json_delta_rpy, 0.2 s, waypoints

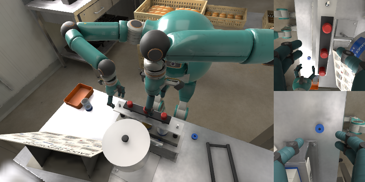R 410 -215 107, 0 0 -100, -100 1 0, 63, tips 0 -41 145, 12 39 146, -12 40 147. L 484 28 315, -1 1 -100, 100 -1 -1, 69, tips 0 44 145, 12 -42 147, -12 -43 147. Base. Camera 780 133 765, -55 -32 -77, -42 91 -9

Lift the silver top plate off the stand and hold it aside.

{"right": {"position": {"x": 0.1, "y": -0.2, "z": -0.4}, "rotation": {"roll": 0.1, "pitch": 0.0, "yaw": 0.0}, "thumb": {"thumb_x": 0.0, "thumb_y": 0.2, "thumb_z": -0.2}, "index": {"index_x": 0.0, "index_y": 0.9, "index_z": -0.1}, "middle": {"middle_x": 0.0, "middle_y": 0.9, "middle_z": -0.1}}, "left": {"position": {"x": 15.5, "y": -29.2, "z": -36.0}, "rotation": {"roll": -0.3, "pitch": -0.6, "yaw": 0.0}, "thumb": {"thumb_x": 0.0, "thumb_y": 0.7, "thumb_z": 0.0}, "index": {"index_x": 0.0, "index_y": 0.4, "index_z": -0.2}, "middle": {"middle_x": 0.0, "middle_y": -0.4, "middle_z": 0.0}}, "base": {"forward": 0.0, "left": -0.2, "turn_left": 0.0}}
